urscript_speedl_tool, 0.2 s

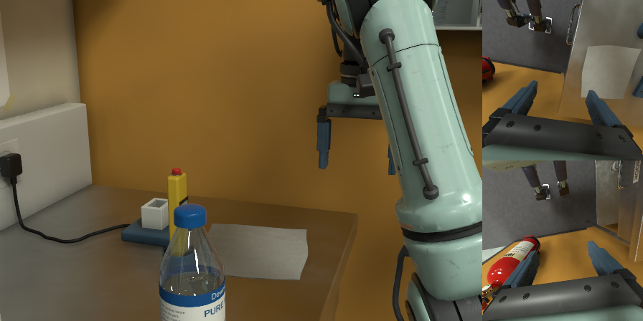R 443 218 745, 0 100 0, -95 0 32, 94. L 179 231 821, 0 100 0, -95 0 32, 94. Camera 1276, 0 27 96, 100 0 0

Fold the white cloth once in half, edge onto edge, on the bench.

speedl(in_tool([0.000, 0.000, 0.000, 0.00, 0.00, 0.00]), a=5) # right
rq_move(0) # right
speedl(in_tool([0.000, 0.000, 0.000, 0.00, 0.00, 0.00]), a=5) # left
rq_move(0) # left
